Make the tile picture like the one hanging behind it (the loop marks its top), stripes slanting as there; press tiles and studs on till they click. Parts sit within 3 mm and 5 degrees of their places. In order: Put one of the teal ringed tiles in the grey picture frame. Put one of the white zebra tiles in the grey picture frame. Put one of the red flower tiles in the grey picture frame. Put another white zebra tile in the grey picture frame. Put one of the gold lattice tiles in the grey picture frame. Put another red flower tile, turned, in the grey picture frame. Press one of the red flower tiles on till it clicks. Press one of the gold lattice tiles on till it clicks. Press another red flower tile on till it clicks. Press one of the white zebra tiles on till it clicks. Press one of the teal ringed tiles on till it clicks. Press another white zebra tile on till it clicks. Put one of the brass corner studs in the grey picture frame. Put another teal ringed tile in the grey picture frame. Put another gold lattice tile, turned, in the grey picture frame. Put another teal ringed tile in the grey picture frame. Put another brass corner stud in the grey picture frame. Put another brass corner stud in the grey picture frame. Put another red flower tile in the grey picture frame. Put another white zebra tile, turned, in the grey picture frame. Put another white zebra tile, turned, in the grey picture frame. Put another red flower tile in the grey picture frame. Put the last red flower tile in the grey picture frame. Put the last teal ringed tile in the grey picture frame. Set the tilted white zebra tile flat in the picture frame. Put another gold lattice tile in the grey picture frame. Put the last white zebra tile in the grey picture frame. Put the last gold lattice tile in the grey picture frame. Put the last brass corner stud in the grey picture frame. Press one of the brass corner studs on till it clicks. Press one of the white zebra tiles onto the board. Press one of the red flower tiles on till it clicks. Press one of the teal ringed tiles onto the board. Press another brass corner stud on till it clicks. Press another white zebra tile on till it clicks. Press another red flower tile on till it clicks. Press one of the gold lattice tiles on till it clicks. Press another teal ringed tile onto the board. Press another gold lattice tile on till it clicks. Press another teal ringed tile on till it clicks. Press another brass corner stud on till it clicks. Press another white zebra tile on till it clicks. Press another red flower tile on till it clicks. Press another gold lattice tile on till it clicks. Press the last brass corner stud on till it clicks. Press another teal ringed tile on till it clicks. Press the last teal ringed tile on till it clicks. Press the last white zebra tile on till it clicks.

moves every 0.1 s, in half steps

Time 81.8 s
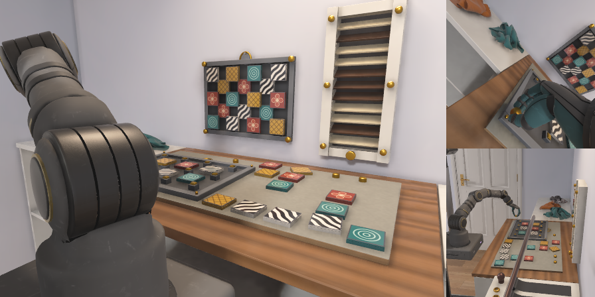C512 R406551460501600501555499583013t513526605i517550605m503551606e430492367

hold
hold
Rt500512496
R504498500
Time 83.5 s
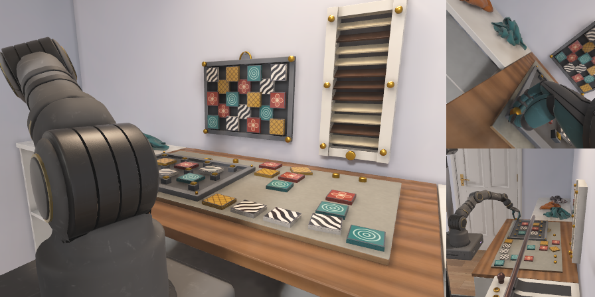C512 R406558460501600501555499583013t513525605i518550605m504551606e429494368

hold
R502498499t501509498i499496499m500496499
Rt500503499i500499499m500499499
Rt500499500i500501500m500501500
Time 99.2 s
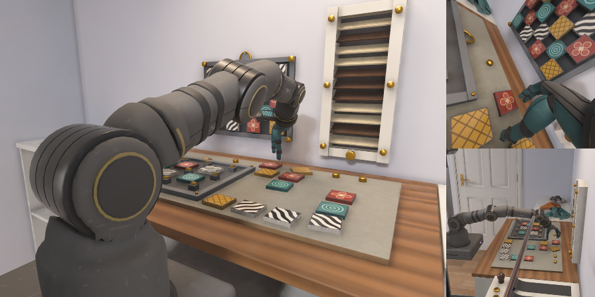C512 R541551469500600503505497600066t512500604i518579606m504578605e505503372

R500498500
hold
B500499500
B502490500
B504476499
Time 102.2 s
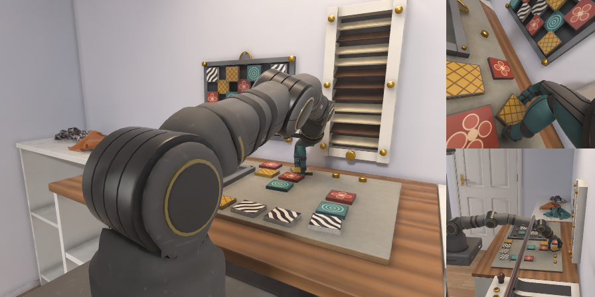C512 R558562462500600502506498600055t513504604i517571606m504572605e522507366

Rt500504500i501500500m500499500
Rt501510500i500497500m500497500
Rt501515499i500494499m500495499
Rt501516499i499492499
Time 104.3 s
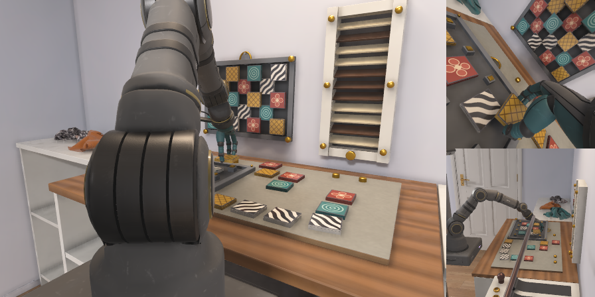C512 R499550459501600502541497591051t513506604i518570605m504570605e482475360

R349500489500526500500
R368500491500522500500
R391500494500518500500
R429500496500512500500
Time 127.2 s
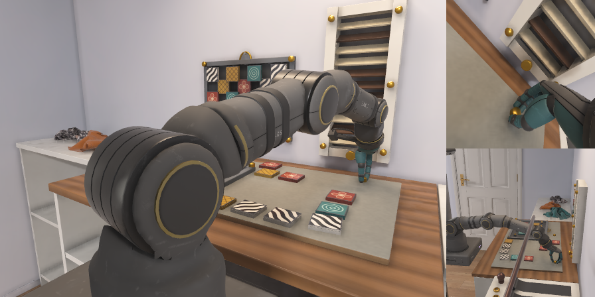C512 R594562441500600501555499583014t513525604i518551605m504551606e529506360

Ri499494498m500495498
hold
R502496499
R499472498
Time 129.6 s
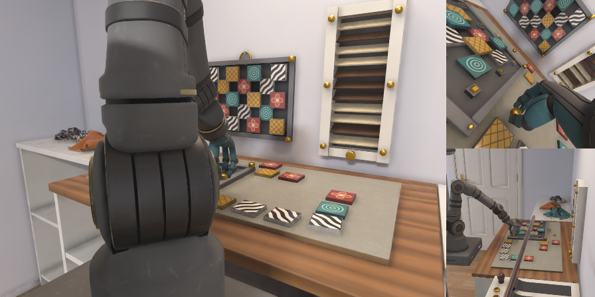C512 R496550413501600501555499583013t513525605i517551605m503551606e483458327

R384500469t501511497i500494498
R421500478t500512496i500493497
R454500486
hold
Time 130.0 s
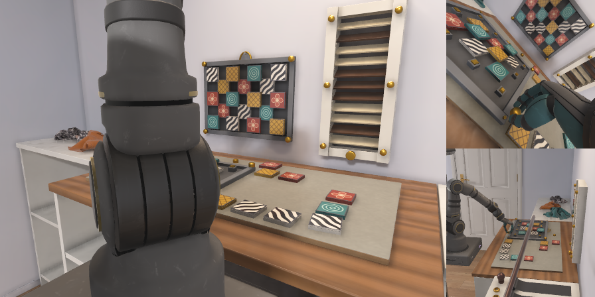C512 R484550410501600501555499583013t512525604i518550605m504551606e482458323

Ri500494498
hold
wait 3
R503500501
hold
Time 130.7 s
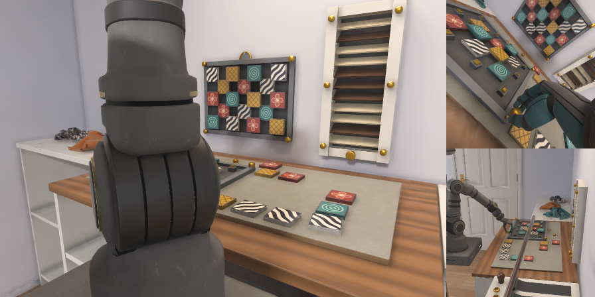C512 R483551410501600501555499583013t512525604i518550605m504551606e482458323

R504500500
hold
hold
R503512501
R504524503
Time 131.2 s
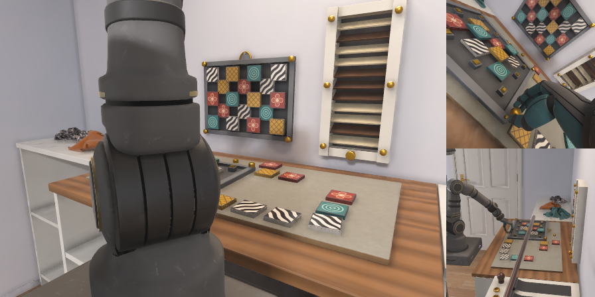C512 R483551410501600501555499583013t512525604i518550605m504551606e482458323

R504536503
R503538501t502512496m500494497
R503534501
R502526499
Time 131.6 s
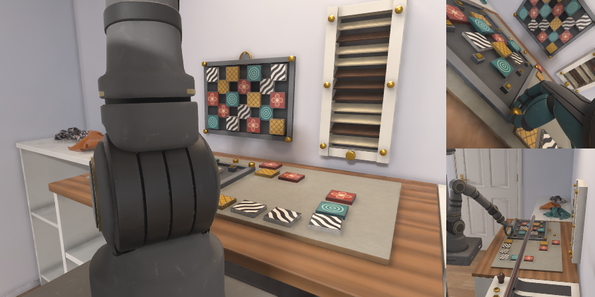C512 R484557410501600501555499583013t513525604i518550605m503550605e480458327

Rt501510498i499495499m500495498
R502508499t500510498
Rt500511497i499494498
Rt499510497i499495498
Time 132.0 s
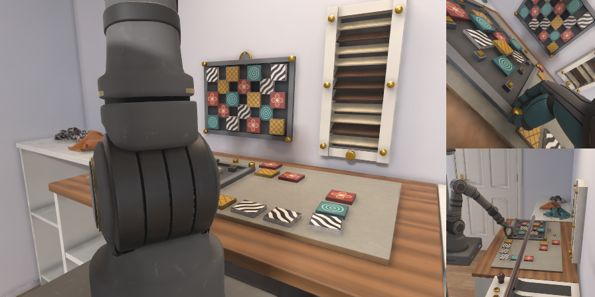C512 R483558410501600501555499583013t514525605i518550605m503550605e480459329

hold
hold
R503498501t500505499i500498499m501498499
Rt501500500i501500500m500500501
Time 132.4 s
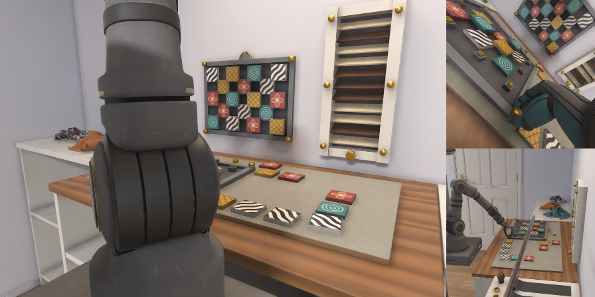C512 R484558410501600501555499583013t513525605i517550605m503550605e480459329

R503496501t500499500i500501500m500501500
R503494501t500499500i500502500m500502500
R505474502t500498500i500502500m500503499
R517454508t500501500i500499500m500500499
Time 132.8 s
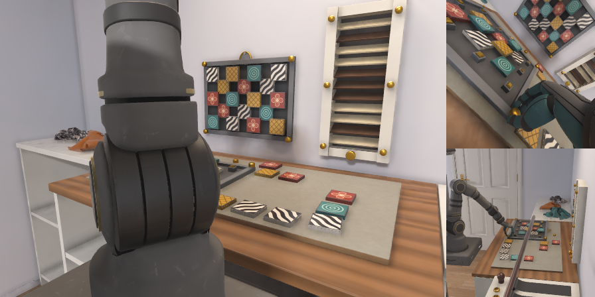C512 R484557410501600501555499583018t514522605i517552605m503553605e480459328

R549448525t500495500i500505500m500506500
R587456543t499490499i500511500m500512500
R619472557500498500500t499485499i500517500m500517500
R638484559t499483500i500519500m500519500
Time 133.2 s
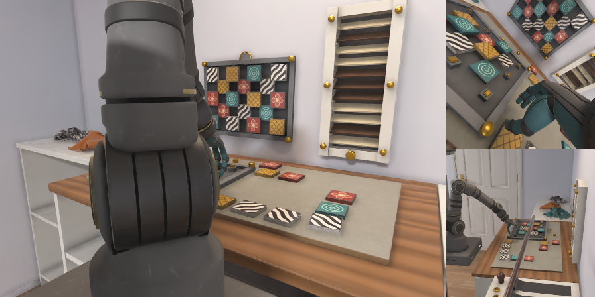C512 R495550416500600500555500583041t513512604i518565605m503566605e482458327

R650494551t500485500i500517500m500516500
R656496541t500491500
R661498528
R662500516
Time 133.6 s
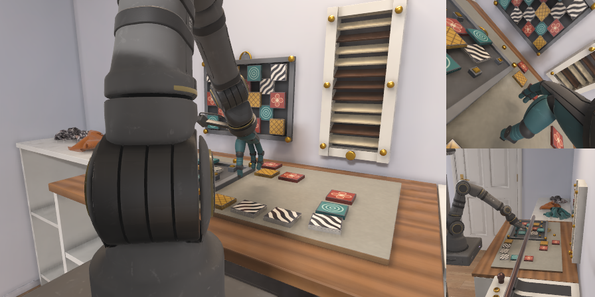C512 R517550422500600500555500584065t513501604i518578605m503578605e484460335

R664500500
R662500488
R661500471
R658500459
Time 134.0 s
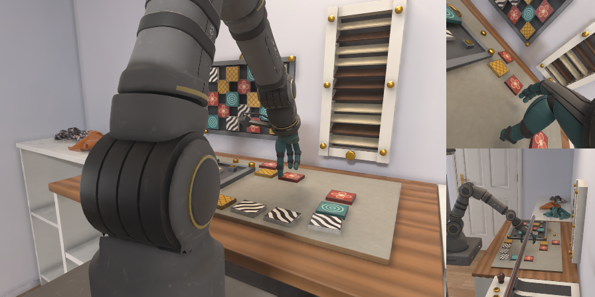C512 R541550421500600500555500584066t513500604i518578605m503578605e494463339

R653504446
R646508438502498499500
R622518440
R595524449
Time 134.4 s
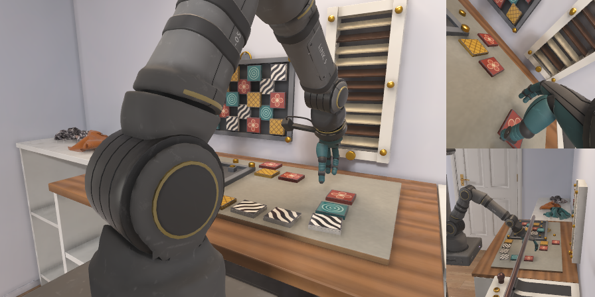C512 R561552413500600501554499584066t513500604i518578605m503578605e505465337

R561522465
hold
R515506491
hold
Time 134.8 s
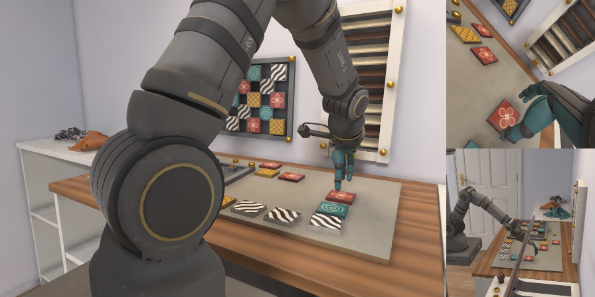C512 R567554410501600501554499584066t513500604i518578605m503578605e511467335

hold
hold
R500500500
hold
hold
R498500501
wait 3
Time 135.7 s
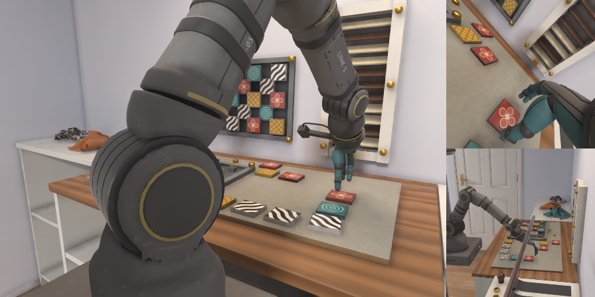C512 R567554410501600501554499584066t513500604i518578605m503578605e511467336

hold
R499518498
R501534497
R501546497
R502546499t500504500i500496500m501497500
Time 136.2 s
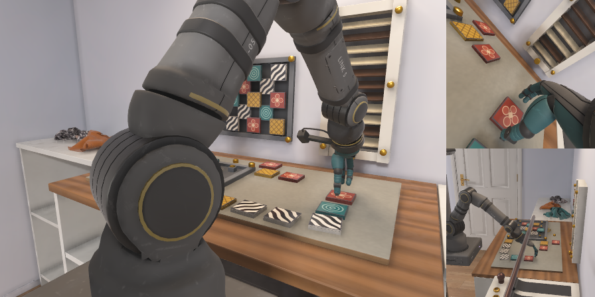C512 R567558409501600501554499584066t513500604i518578605m503578605e512468336

R502534499t500506500i500494500m501495500
Rt500506500i500494500m500495500
R500510500t500506500i500494500m500495500
Rt500505500i500494500m500495500
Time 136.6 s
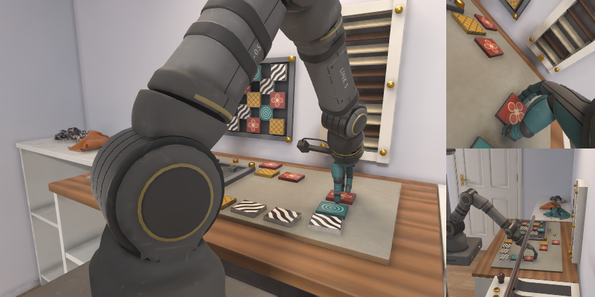C512 R567562409501600501554499584055t513506604i518573605m503573605e514469337

Rt500501500i500499500m500495500
Rt500502500i500499500m500500501
Rt500508500i500496500m500499500
Rt501514500i500492500m500498500
Rt501516499i500490500m500496499
hold
Rm500495499
hold
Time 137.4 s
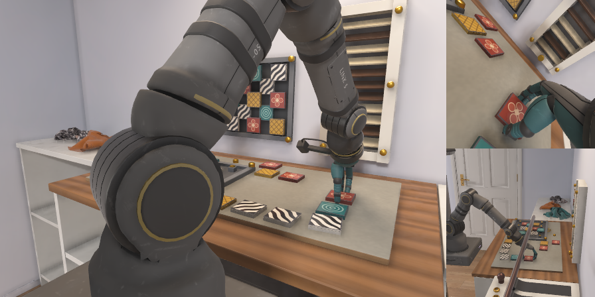C512 R567562409501600501554499584052t513507604i518570605m503571605e514469337

R503502501500502500500t501516499
hold
hold
R503502501500500500500
R501496502
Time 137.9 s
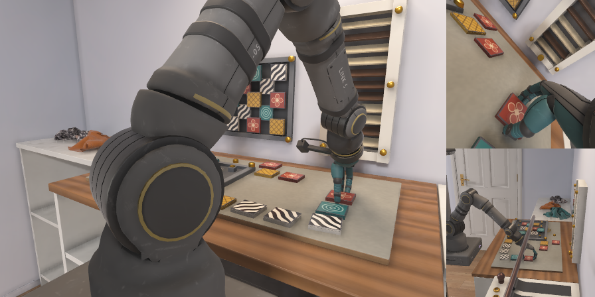C512 R567562409500600501554499584052t512507605i518570605m503571605e514469337

R500476500
R493452503
R465432510
R427426519
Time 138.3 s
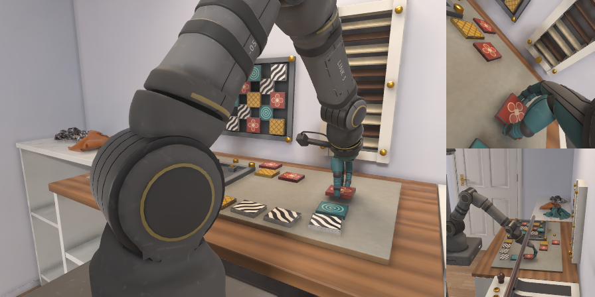C512 R566557410501600501554499584051t513507605i518571606m503571605e511467336

R390444530
R367466536
R355484539
R349494540
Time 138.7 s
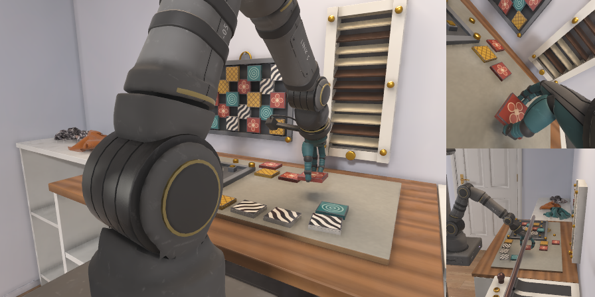C512 R549550414501600501554499584051t513507605i518571606m503571605e499462336

R347498541
R345500542
R345500542
R345500542
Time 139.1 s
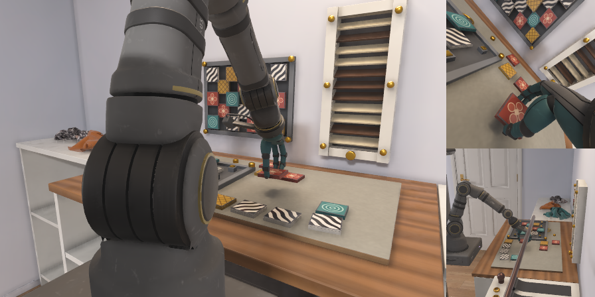C512 R526550420501600501554499584051t513507605i518571606m503571605e488461336

R345500542
R345500542
R343500543
R345500542
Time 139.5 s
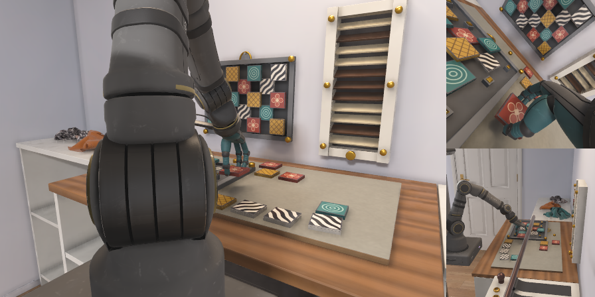C512 R503550426501600500554499584051t513507605i518571606m503571605e481461337

R344500540
R346502539
R346502539
R351502539t502515499i499490499
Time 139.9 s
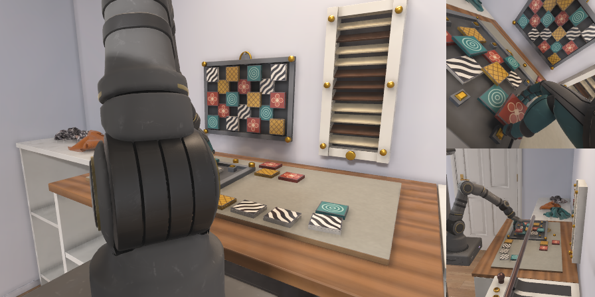C512 R480551432501600501554499584051t513507605i518571606m503571605e474463341

R369500535
R394500528
R431500517
R462500509
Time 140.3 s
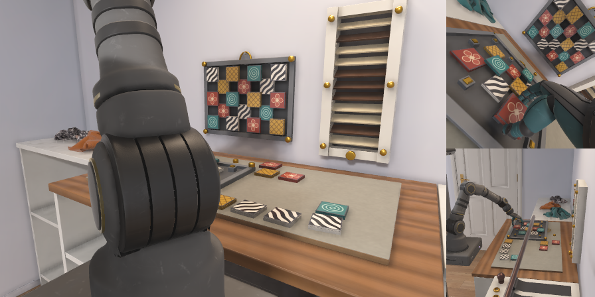C512 R462551437501600501554499584051t514507605i517571605m503571605e468467346

hold
hold
hold
hold
hold
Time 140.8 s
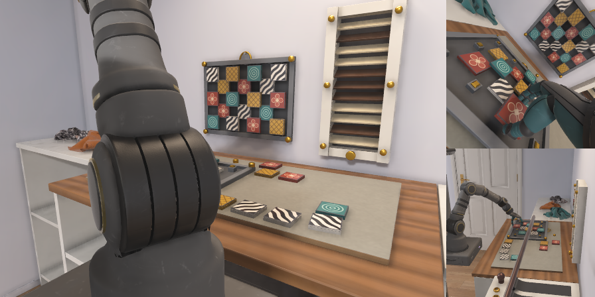C512 R460551438501600501554499584051t514507605i517571605m503571605e467468346

hold
R504498500
R506496499
Rt500516498m500496500
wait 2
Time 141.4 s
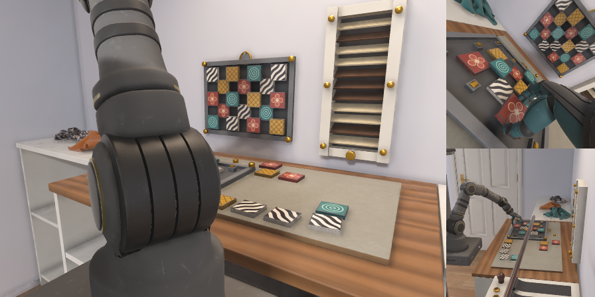C512 R461550438501600501554499584051t513508604i517571605m503572605e467467346

hold
R502516499500502500500
R502532499
R502540499
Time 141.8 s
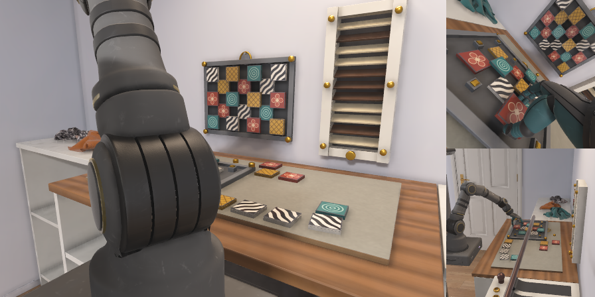C512 R461553437501600501555499584051t513508604i517571605m503572605e466468347

R502538499500502500500
hold
hold
hold
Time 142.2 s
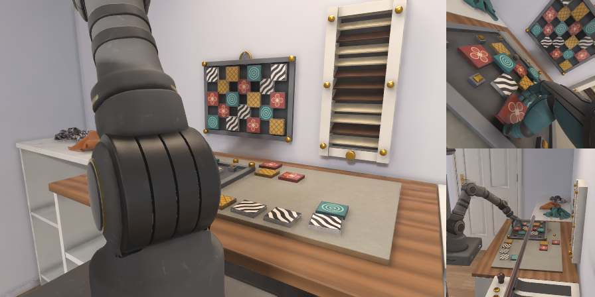C512 R461557437501600501555499583051t513507604i517571605m503572605e465469349

R502504499
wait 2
Rt500511500i500493500m500496500
R502498499t500504500i500497500m500499500
Rt500499500i500501500m500501500
R504494498t500499500i500501500
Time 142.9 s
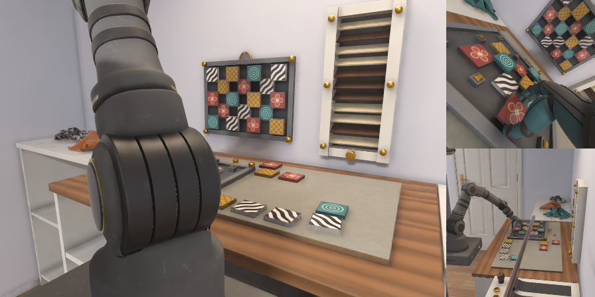C512 R461557437501600501555499583054t512506604i517572605m503572606e465469349

R511476499t500498500i500502500m500502500
R526456499t501500500i500501500m500501500
R565450496t500497500i500504500m500504500
R607458492t500494500i500505500m500505500
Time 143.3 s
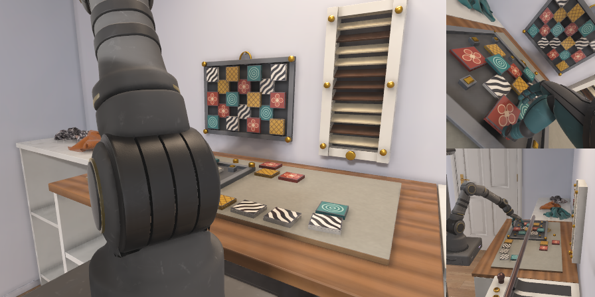C512 R465552437501600501555499583059t513504604i517575605m503575606e467468347

R641476485t500495500i500505500
R658488479500502500500
R664496472
R665498465
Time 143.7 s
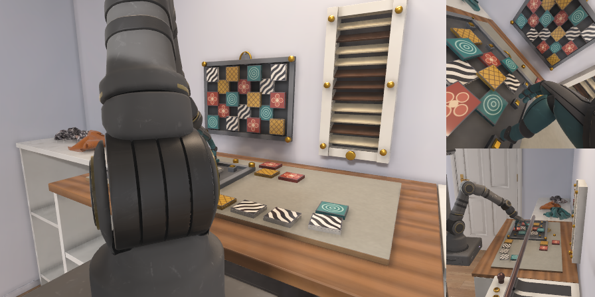C512 R487550434501600501556499583066t513500604i517578605m503578605e475464343

R663500457500502500500
R661500448
R658500441500502500500
R655500434
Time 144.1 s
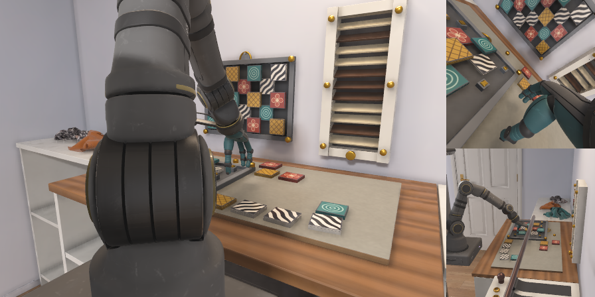C512 R511550427500600501556499583066t513500604i517579605m503578605e482462339

R650500425500502500500
R647500418
R641500409
R637500402499502498500
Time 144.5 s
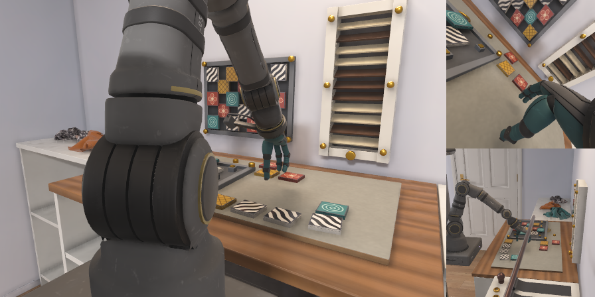C512 R532550415500600501557499582066t513500604i517579605m503578605e489460334

R631500394
R625500386
R617500378
R612500372500502500500
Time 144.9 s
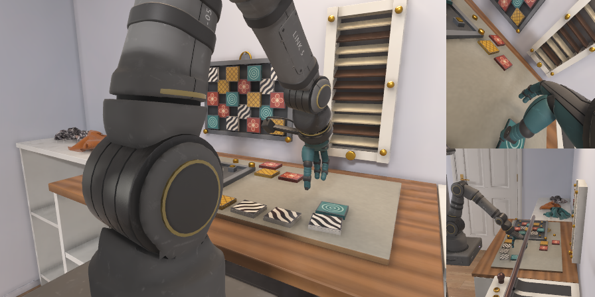C512 R550550399500600500558499582066t513500604i517579605m503578605e494460328

R606500368
R599500363
R592500357
R584500354
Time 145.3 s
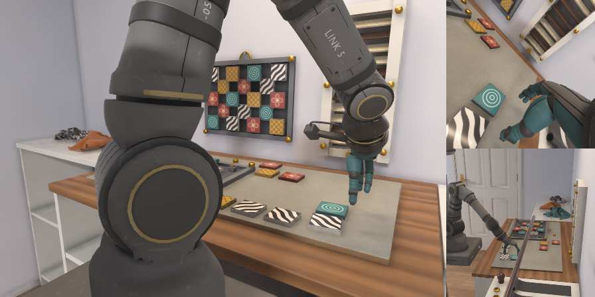C512 R565550379500600501558499581066t513500604i517579605m503578605e497459323

R579500352
R571500354499502498500
R558500369
R544500391
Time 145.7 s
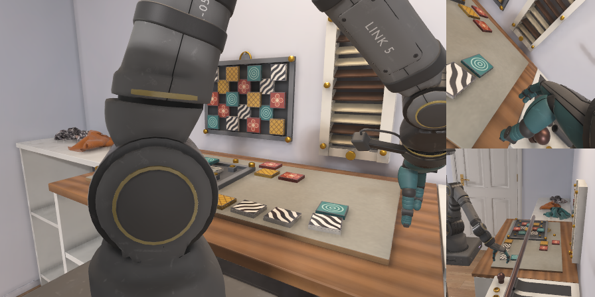C512 R575550358500600501559499581066t513500604i517579605m503578605e499459320

R528500427
R516500459
hold
hold
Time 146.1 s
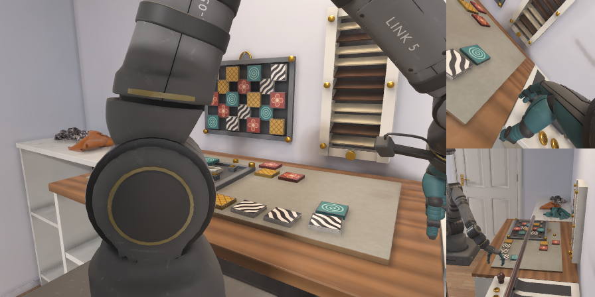C512 R578550351501600501559499581066t513500604i517579605m503578605e501460318

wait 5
R498502501
hold
hold
hold
